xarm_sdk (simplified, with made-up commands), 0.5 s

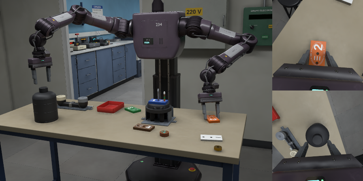R 585 -457 212, 0 0 -100, 94 -34 0, 66. L 338 370 17, 33 17 -93, 45 -89 0, 53. Base. Camera 1794 584 501, -90 -38 -23, -38 92 -3
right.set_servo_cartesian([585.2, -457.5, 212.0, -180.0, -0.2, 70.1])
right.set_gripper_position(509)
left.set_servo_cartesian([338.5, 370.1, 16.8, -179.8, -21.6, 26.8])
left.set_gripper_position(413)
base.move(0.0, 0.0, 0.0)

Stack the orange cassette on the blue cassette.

right.set_servo_cartesian([585.3, -457.1, 212.2, -180.0, -0.2, 70.1])
left.set_servo_cartesian([340.4, 363.6, 38.6, -179.8, -21.5, 22.6])
left.set_gripper_position(336)
base.move(0.0, -0.1, 0.0)
